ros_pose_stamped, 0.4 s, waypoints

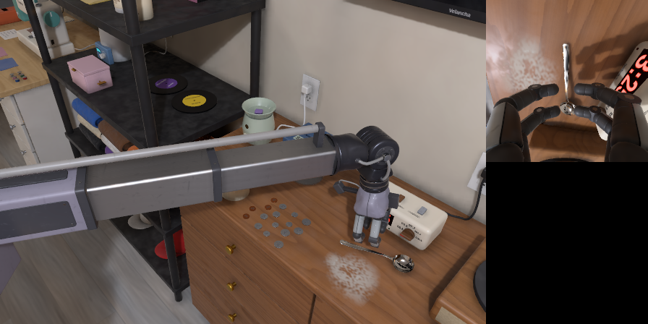R 288 -890 63, -8 -15 -98, 88 -47 0, 20, tips 18 -18 131, 18 18 130, -18 18 130, -18 -18 131. Camera -356 -611 782, 78 3 -62, 4 -100 0
pose: {position: {x: 0.2876, y: -0.8897, z: 0.0626}, orientation: {x: 0.854, y: 0.513, z: -0.075, w: 0.045}}
gripper: {position: 0.0196}
thumb: {thumb_x: 0.0184, thumb_y: -0.0181, thumb_z: 0.1307}
index: {index_x: 0.0184, index_y: 0.0175, index_z: 0.1302}
middle: {middle_x: -0.0184, middle_y: 0.0176, middle_z: 0.1305}
ring: {ring_x: -0.0184, ring_y: -0.0181, ring_z: 0.1306}

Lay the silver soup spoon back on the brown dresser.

pose: {position: {x: 0.2877, y: -0.8895, z: 0.0776}, orientation: {x: 0.855, y: 0.513, z: -0.071, w: 0.043}}
gripper: {position: 0.0194}
thumb: {thumb_x: 0.0184, thumb_y: -0.0184, thumb_z: 0.1306}
index: {index_x: 0.0184, index_y: 0.0176, index_z: 0.1301}
middle: {middle_x: -0.0184, middle_y: 0.0181, middle_z: 0.1304}
ring: {ring_x: -0.0184, ring_y: -0.0182, ring_z: 0.1305}
